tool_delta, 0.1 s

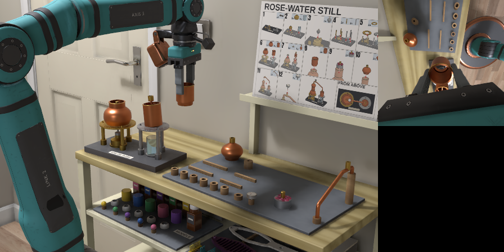R -10 349 1493, 1 100 -1, -46 0 -89, 50. Camera 598, 0 29 96, 100 0 0

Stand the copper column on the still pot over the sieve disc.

R433488483500499500489
